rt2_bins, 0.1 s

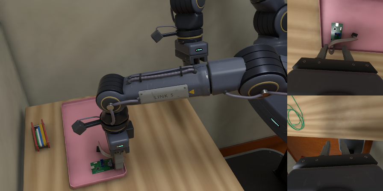R 447 -8 179, 0 36 -93, -2 -93 -36, 33. L 681 61 35, 2 0 -100, 0 -100 0, 48. Camera 748 563 675, -21 -73 -65, -96 28 0

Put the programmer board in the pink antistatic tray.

0 128 128 128 128 128 128 180 120 131 142 128 128 128 144
